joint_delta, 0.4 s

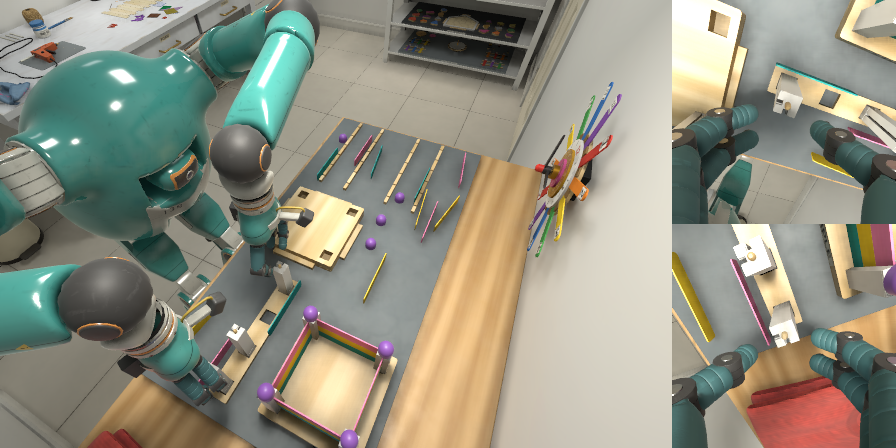R joints 143 84 -103 101 112 -86 56, 518 -286 134, 0 1 -100, 97 -23 0, 41, tips 0 -30 145, 12 29 146, -12 28 147. L joints 148 31 -97 78 -58 82 4, 492 -78 137, -1 0 -100, 38 -93 0, 41, tips 0 30 145, 12 -28 146, -12 -28 146. Torso joints 343. Camera 774 -295 651, -34 51 -79, 85 52 -3

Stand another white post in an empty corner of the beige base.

R500500500500500500500501t500499500i500500500m500500500 L473491488510478468512487t500493500i500507500m500507500
